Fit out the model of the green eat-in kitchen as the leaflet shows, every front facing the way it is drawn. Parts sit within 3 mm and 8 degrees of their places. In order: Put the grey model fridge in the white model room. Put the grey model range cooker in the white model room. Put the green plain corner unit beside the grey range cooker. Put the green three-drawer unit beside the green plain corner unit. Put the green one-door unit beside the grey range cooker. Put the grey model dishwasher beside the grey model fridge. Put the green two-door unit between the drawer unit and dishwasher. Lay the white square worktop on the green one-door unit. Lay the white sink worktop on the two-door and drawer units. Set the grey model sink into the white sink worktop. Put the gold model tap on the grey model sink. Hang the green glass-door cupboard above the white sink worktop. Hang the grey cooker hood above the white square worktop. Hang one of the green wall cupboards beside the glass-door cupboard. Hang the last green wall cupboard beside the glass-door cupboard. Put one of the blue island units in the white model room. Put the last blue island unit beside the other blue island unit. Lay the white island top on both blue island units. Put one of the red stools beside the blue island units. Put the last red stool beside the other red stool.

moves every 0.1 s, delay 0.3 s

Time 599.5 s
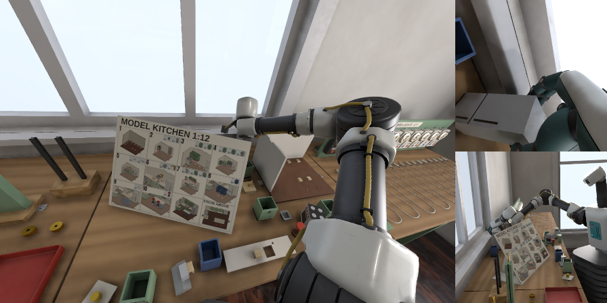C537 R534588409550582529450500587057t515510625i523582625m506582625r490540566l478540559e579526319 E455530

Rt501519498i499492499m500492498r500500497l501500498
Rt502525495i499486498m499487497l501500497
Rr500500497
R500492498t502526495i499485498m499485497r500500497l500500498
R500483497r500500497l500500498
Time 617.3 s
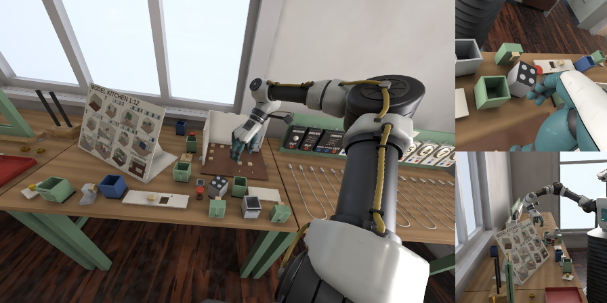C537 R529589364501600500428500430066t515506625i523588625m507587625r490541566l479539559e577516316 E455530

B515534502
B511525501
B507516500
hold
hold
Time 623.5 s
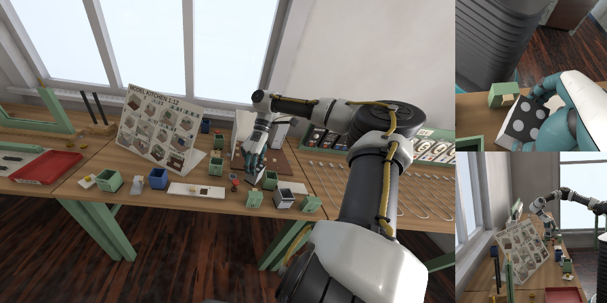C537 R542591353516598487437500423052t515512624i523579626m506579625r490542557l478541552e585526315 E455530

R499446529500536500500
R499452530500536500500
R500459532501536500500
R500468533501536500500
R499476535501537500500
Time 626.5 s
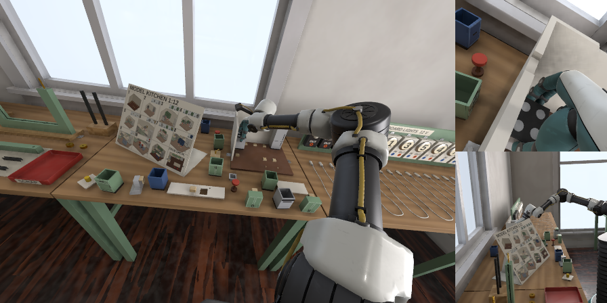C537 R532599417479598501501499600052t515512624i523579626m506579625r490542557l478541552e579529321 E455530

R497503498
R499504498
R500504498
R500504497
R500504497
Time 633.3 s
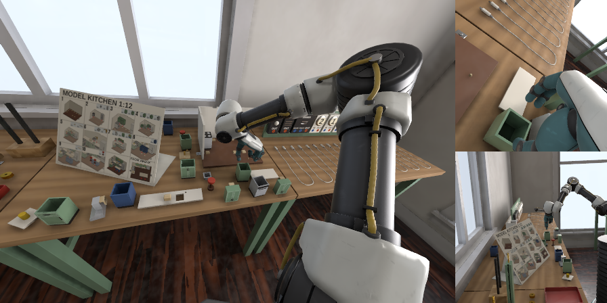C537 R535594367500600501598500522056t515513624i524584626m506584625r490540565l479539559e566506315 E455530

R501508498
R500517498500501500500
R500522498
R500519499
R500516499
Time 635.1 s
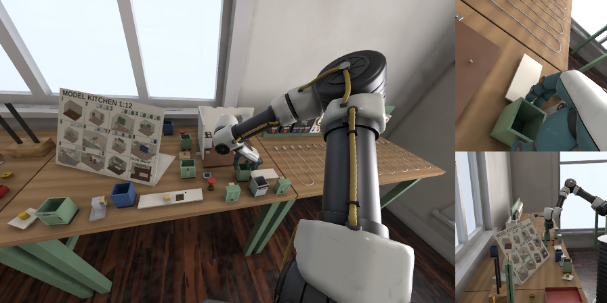C537 R535606366500600500599500517054t515512624i524582626m506581626r490540566l479539560e561510319 E455530

Rt500501500i500499500m500499500
Rt500508499i500498499m500496498r500500499l500500499
Rt501516498i499495499m500493498r500500497l500500497
R500497499500499500500t501519497i499492499m500492498l501500497
R500490499500496500500m500492498r500500497
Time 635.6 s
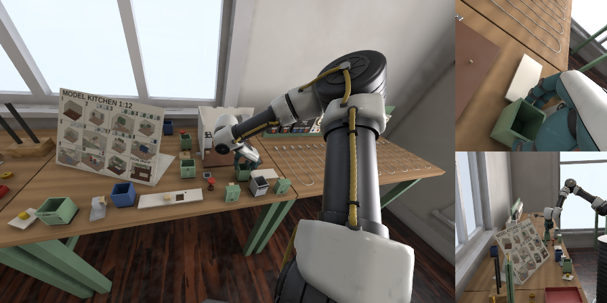C537 R535606366500600500599500517048t515513625i524576626m506577626r490540566l479539560e561510319 E455530

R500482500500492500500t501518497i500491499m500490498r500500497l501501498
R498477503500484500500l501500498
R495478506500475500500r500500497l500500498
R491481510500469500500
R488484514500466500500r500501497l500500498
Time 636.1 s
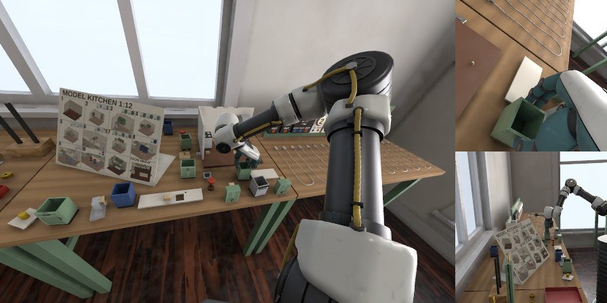C537 R535604366500600500598500522045t515516624i524576625m506576625r490540562l479540556e564510318 E455530

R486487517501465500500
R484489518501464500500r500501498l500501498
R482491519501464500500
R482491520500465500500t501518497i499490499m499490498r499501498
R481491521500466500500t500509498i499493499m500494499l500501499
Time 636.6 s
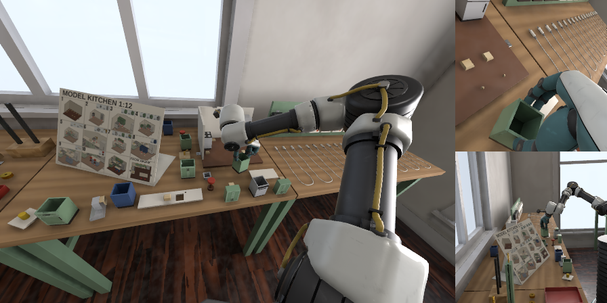C537 R530595372500600500575500566045t515516624i524576625m507576625r490541558l479540553e577517316 E455530

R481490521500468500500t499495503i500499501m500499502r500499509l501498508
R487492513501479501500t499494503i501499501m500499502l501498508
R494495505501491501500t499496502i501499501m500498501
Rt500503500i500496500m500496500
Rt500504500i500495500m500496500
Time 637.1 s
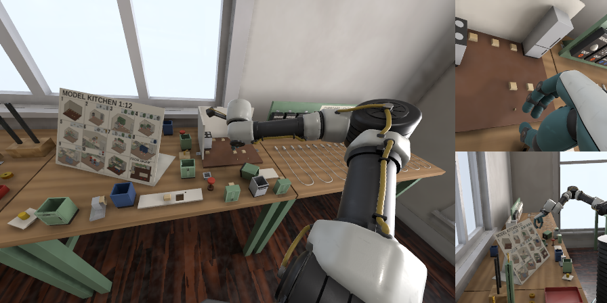C537 R521592382501600499527500596014t516535622i523564624m506564624r490541559l479540553e584525316 E455530

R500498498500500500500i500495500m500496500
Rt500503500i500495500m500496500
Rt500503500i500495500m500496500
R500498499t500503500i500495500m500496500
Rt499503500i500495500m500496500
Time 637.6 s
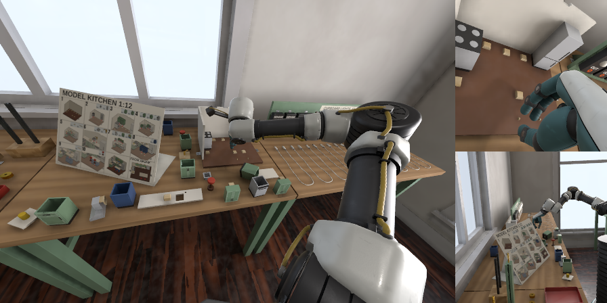C537 R520591384500600500519500598011t515533624i524560625m506560625r490540566l479539559e584526316 E455530

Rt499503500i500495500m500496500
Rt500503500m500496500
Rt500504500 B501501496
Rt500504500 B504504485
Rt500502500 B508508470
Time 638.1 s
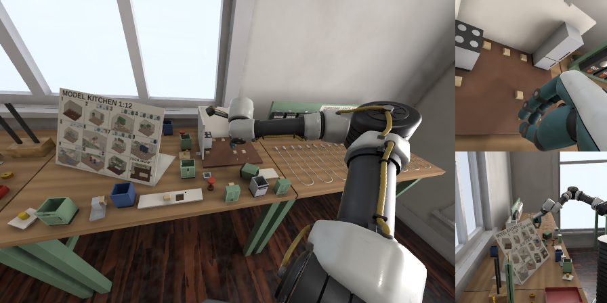C537 R520591384500600500519500598000t515538624i524552626m506553625r490540566l479539559e584526316 E455530

Rt501507497i499496498m500496498r500500499l500500499 B513512455
Rt501513495i498493497m500493497r500500497l500500497 B516515444
Rt501511496l501500497 B519518434
Rt500502500i499499500m500498500r500500497l501501497 B521519427
Rr500500497l501501498 B523520423
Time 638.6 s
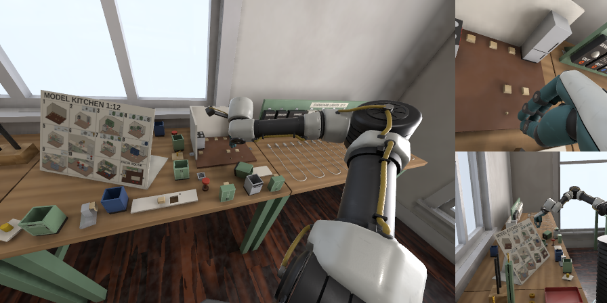C537 R520591384500600500519500598000t515541624i524550625m506551625r490540566l479539559e583526316 E455530

Rl500500498 B522519424
Rm499499499r500501498l500501499 B520519428
Rr500501500 B518517434
Rr500501501l500500501 B516515444
B513511456
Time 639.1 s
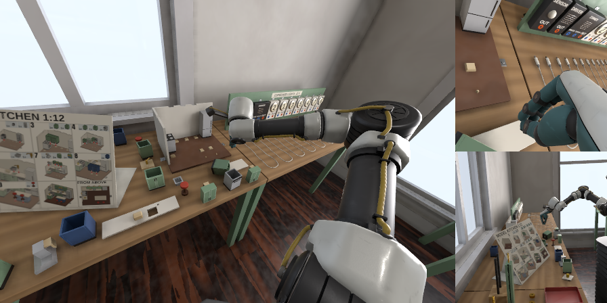C537 R520591384500600500519500598000t515541624i523550626m507550626r490540561l479540555e584526316 E455530

B508508471
B504504486
hold
hold
hold
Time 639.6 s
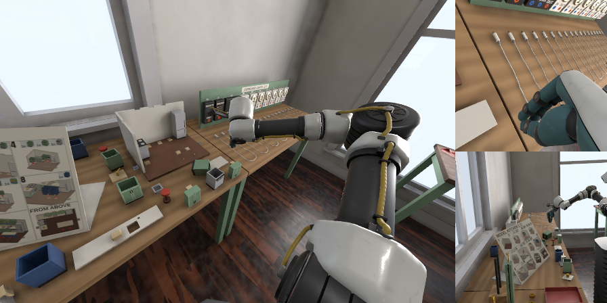C537 R520591384500600500519500598000t515541624i523550626m506550625r490541561l479540555e585527316 E455530

hold
hold
hold
R488499492502498502500
R476500485504496504500t500496500i501506501m501506501r500499501l500500501
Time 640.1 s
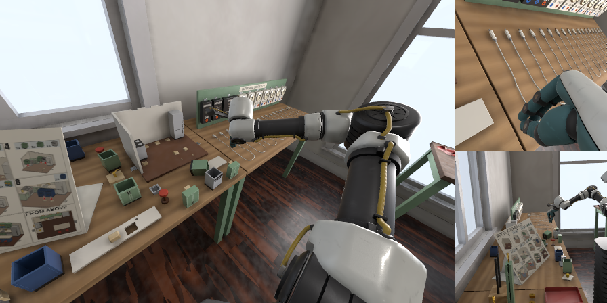C537 R520591384500600500519500598000t515541624i523550626m506550625r490541561l479540555e584526316 E455530

R463499476506494507500t500480501i502519502m501522502r500499503l500500502
R457498472508492510500t500469501i501531501m500534501r500498503l501499503
R453498470509490512500t500472500i501528499m500525499r500500502
R452501470509489514500i499517498m500515498r500500502l500500502
R458506475509490513500t500493499l500500501
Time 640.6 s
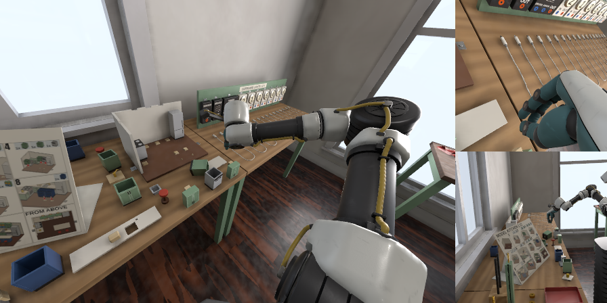C537 R512591379495600504515497599008t515535625i524558627m507559626r491541563l478540556e582524316 E455530

R465512479508491513500
R477517487506493510500
R487518493503495507500
R495512497
hold
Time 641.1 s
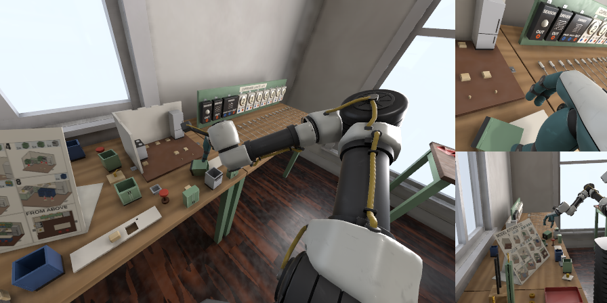C537 R491594367474595516501484599063t515508625i524586626m507586625r491540566l479539559e578523319 E455530

R500499499
hold
hold
hold
hold
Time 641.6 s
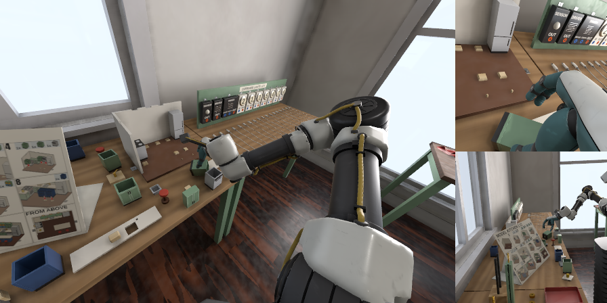C537 R487599366467593517498481598064t515507624i524586626m507586625r491540566l479539559e577526321 E455530

R499498500
hold
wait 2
R501507498
R501516498501500501500
R501522498
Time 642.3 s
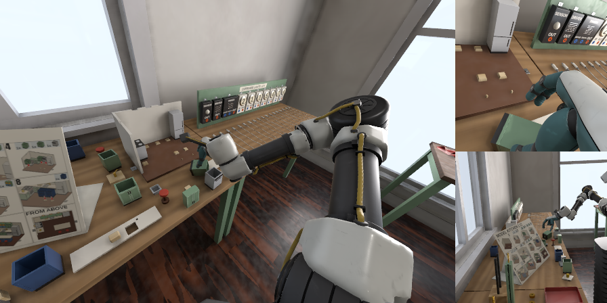C537 R487599366467593517498481598064t515507624i524586626m507586625r491540566l479539559e577526321 E455530

R500520499
R500516499
R500512498
R500506498
hold
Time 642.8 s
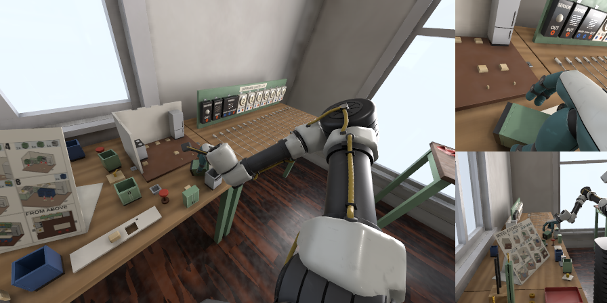C537 R487608366467593518498480598064t515507624i524586626m507586625r491540566l479539559e575529323 E455530

hold
R500498499t500506500i500496500m500495500
hold
Rt500505500i500495500m500495500
Rt500504500i500495500m500495500
Rt500504500i500495500m500495500
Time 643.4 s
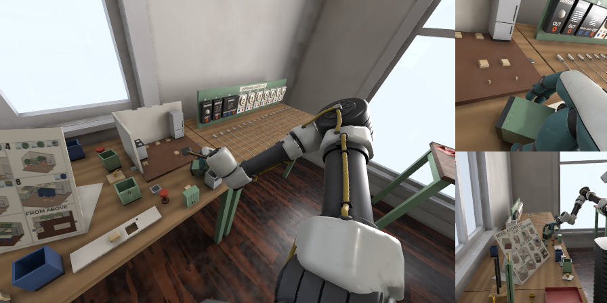C537 R487610366467593518498480598058t515510625i524584626m507584625r491540566l479539559e573529324 E455530

Rt500504500i500495500m500495500
Rt500499500i500494500m500495500
Rt500505499i499497499m500498499
Rt501518497i499494499m499494498r499501498l500500498
Rt502529494i499490498m499490497r500500497
R500497499500499500500t502529493i499487497m499487496r500500497l501500497
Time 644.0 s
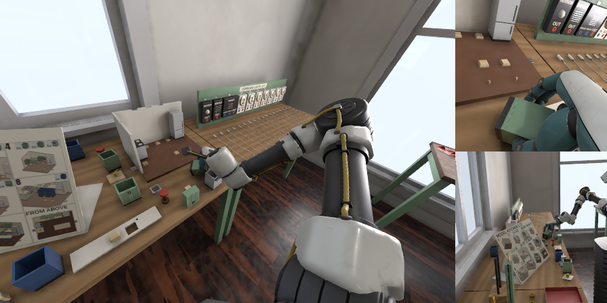C537 R487610366467593518498480598047t515514625i524576626m507577626r491540566l479539559e573529324 E455530

R499490499501497498500t502529493i499484497m500485496r500500497
R498482498503494496500r500500497l501501498
R493475495506487491500r500500497l500500498
R489474492509479487500t503530492r500500497l500500498
R484477489512473484500
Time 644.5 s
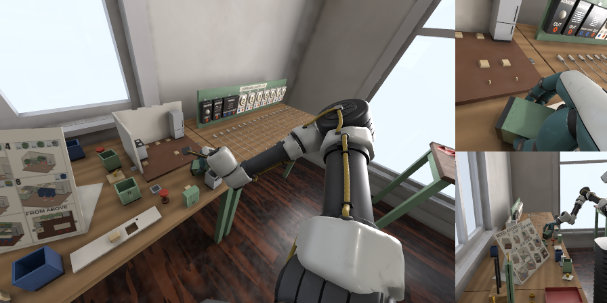C537 R487610366467593517497480598044t515517624i524576625m506576625r490540562l479539556e574529324 E455530

R482481487515471484500r500501497l500501498
R480485485517471485500
R479488484519470487500
R478490483520470489500i498485497r499501499l500501499
R477492482520470491500
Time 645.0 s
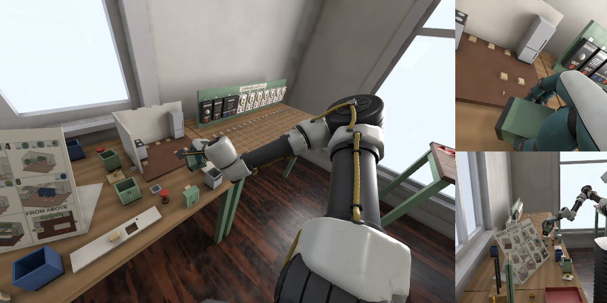C537 R482600363480595524459470586044t515517624i524576625m507576625r491540558l479540553e575526322 E455530

R476492481521470493500
R476492480521471495500r500502499l500501499
R476492481521472498500
R477492481520474500500
R479492483517478501500
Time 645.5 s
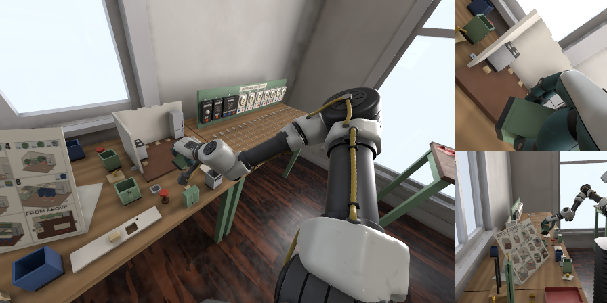C537 R472595356480587545419459543044t515517624i524576625m507576625r490542556l478541552e572523322 E455530

R482491485512483501500
R489493491507490501500
hold
hold
hold
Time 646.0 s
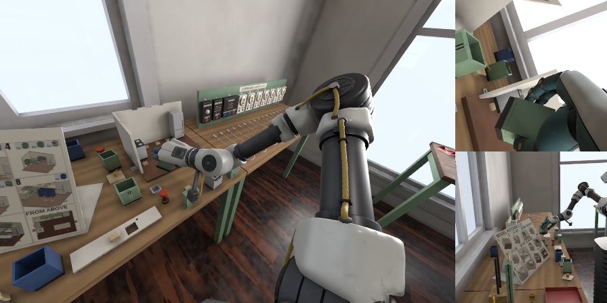C537 R460591348460571558411454495044t515517624i524576625m507576625r490543556l478542551e563518323 E455530

R500498498
hold
B500497502
B500491506
B500484512
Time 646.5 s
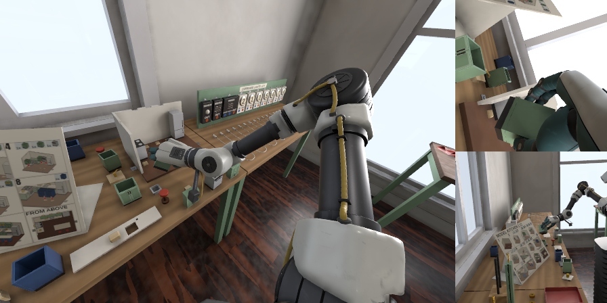C537 R459590348457569558412454490044t515517624i524576625m507576625r490543556l478542551e562516323 E455530

B499477516
R501498500 B499471520
B499465525
B500460529
B500455532
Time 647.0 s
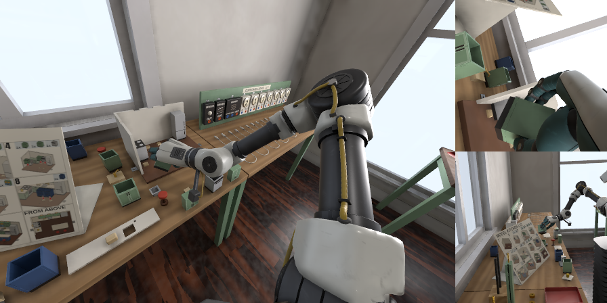C537 R460591348457569558412454490044t515517624i524576625m507576625r490543556l478542551e563517322 E455530

B500451535
B500447538
B501444540
B501442541
B500442541
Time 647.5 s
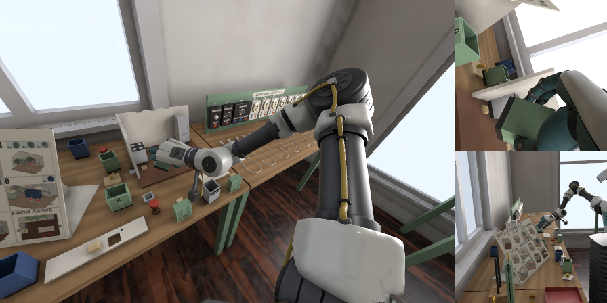C537 R459590348457569558412454490044t515517624i524576625m507576625r490543556l478542551e562517321 E455530

Rt504529493 B500441542
B501441542
B501442541
B500444541
B500447538
